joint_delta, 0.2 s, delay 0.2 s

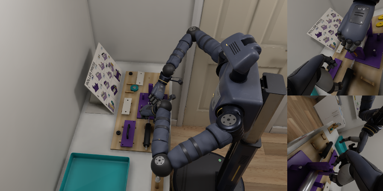R joints 83 55 -103 125 65 -30 -28, 456 -87 954, 49 9 -87, -12 99 3, 14, tips 15 26 124, 15 68 126, 6 43 73, -10 40 65, -21 39 60. L joints 71 38 -85 126 42 -75 62, 451 40 962, 0 0 -100, -88 47 0, 53, tips 15 -13 125, 24 -81 126, 6 -81 126, -10 -40 66, -22 -39 59. Torso joints 730. Base. Camera 293 947 2147, 14 -67 -73, -98 -20 0

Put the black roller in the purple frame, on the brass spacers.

R584565503416878415194501t500500500i500500500m500500500r500500500l500500500 L417458486476360341744501t500500500i500500500m500500500r500500499l500500500 B500500500
